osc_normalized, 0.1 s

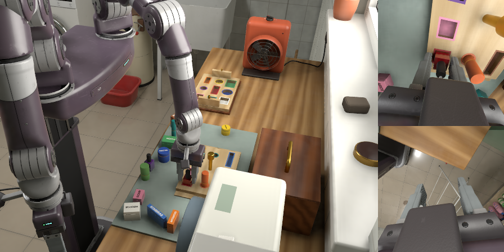R 234 -470 1062, 0 0 -100, 57 -82 0, 60. L 388 -49 901, 0 0 -100, 100 3 0, 34. Base. Camera 635 -853 1722, -23 77 -60, 95 30 1

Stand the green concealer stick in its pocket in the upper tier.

[0.000, 0.000, 0.000, 0.000, 0.000, 0.000, -0.28, -0.019, -0.003, 0.106, 0.000, 0.000, 0.000, 0.28, 0.000, 0.000, 0.000]
